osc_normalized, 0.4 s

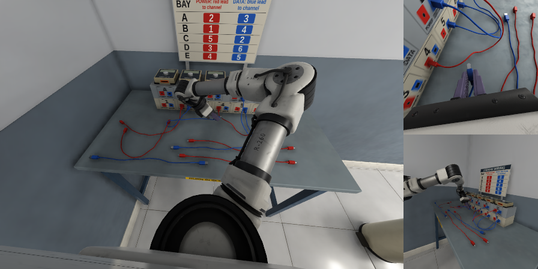R 757 -23 78, 17 -63 -76, -89 -43 15, 12. Base. Head 5 50. Camera 247 7 544, 64 6 -76, 9 -100 0

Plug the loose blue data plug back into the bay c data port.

[-0.159, -0.483, 0.173, -0.116, 0.178, 0.336, 1.00, 0.000, 0.000, 0.000, 0.000, 0.000]
